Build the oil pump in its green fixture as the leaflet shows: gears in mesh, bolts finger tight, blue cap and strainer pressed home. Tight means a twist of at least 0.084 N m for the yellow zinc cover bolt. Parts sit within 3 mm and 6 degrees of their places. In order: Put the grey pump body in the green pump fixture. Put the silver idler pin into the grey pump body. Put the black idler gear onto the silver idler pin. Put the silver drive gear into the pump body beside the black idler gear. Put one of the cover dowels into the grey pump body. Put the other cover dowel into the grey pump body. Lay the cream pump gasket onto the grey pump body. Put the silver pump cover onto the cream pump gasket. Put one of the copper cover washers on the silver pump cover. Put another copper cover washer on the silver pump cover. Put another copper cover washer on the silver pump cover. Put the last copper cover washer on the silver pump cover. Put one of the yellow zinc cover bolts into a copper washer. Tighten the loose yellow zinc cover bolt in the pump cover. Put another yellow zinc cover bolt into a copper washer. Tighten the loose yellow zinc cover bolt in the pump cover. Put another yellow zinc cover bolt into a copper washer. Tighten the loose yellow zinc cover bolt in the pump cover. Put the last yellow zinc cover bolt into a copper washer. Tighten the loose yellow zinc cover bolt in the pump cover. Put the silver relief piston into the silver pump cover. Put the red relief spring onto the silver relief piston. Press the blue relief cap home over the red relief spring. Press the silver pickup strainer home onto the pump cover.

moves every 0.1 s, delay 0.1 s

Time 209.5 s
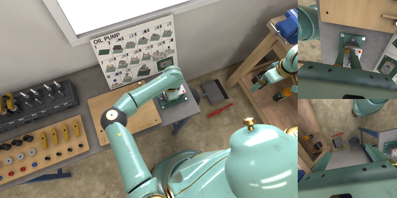C570 R622685332500600500408500462110e684640296 L520720333501600500460500592019e466655285

L500499499500445500500
L500499499500445500500
L500499499500445500500
L500499499500445499500
L500499499500446499500
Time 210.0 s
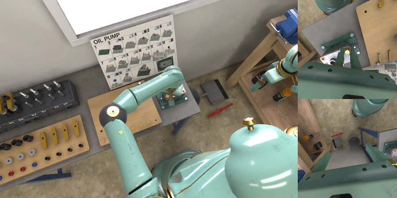C570 R622685332500600500408500462110e684640296 L520720333500600500401500513019e467648286

L500500499500445500500
L501500500500447500500
L500499500500459500500
L500499500500474500488
L500499499500491500500
